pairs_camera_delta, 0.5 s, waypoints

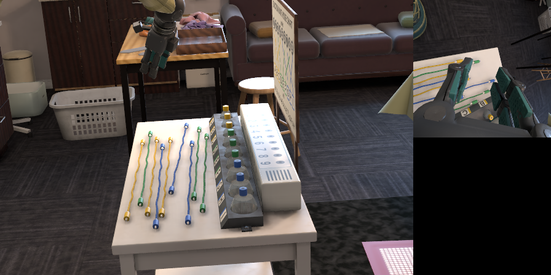R -157 -214 2005, -24 62 75, 46 -61 65, 44. Base. Camera 1515, -6 -94 -33

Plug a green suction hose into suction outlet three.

position x=+86 y=+48 z=+49 rotation rx=+15.4 ry=+18.5 rz=+24.9 grip=-1 | base forward=+0 left=+0 turn_left=+0.0
